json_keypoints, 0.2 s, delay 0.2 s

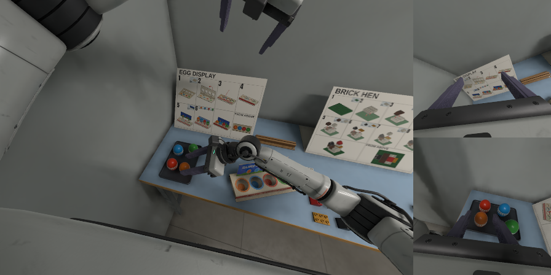R 397 139 73, -1 79 -62, 100 1 0, 64. L 602 -5 450, 71 12 -70, -18 -92 -34, 112. Base. Head 10 50. Camera 146 14 560, 63 11 -77, 18 -98 0
{"right": {"points": [397.7, 44.6, 147.0, 354.6, 138.3, 72.7, 438.8, 139.5, 73.0]}, "left": {"points": [517.4, -19.7, 534.0, 590.6, -66.3, 428.0, 613.8, 55.9, 472.7]}, "base": [0.0, 0.0, 0.000], "head": [0.180, 0.875]}

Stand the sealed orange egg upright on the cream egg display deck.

{"right": {"points": [396.0, 57.2, 123.3, 352.9, 151.0, 49.0, 437.2, 152.0, 49.3]}, "left": {"points": [517.4, -19.7, 534.0, 590.6, -66.4, 428.0, 613.9, 55.8, 472.7]}, "base": [-0.2, 0.0, 0.000], "head": [0.180, 0.873]}
